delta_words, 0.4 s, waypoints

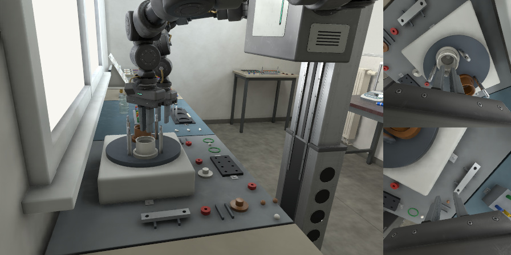R -106 328 1032, 0 100 0, -86 0 51, 29. L -126 269 757, 1 100 0, -85 1 52, 13. Base. Camera 454, 1 33 94, 100 -4 0

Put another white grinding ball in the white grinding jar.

R right 8 down 75 away 95 tipaway 0 L right 0 tipaway 0 close 5 B500500500
